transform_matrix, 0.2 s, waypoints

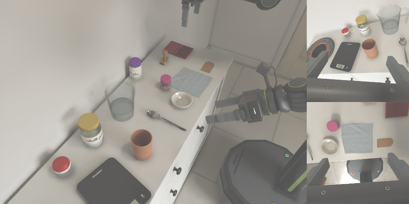R 598 49 1139, 0 0 -100, 0 -100 0, 110. L 334 473 1134, 82 27 -50, 4 -91 -42, 110. Camera 265 950 1664, 33 -59 -74, -87 -50 1
right matrix: 1.000 0.000 -0.002 0.598 0.000 -1.000 -0.002 0.049 -0.002 0.002 -1.000 1.139; gripper: 0.110
left matrix: 0.566 0.043 0.823 0.334 -0.320 -0.909 0.268 0.473 0.760 -0.415 -0.500 1.134; gripper: 0.110

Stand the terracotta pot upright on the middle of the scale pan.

right matrix: 1.000 0.000 -0.001 0.597 0.000 -1.000 -0.001 0.049 -0.001 0.001 -1.000 1.118
left matrix: 0.565 0.043 0.824 0.334 -0.320 -0.909 0.268 0.473 0.760 -0.415 -0.500 1.113
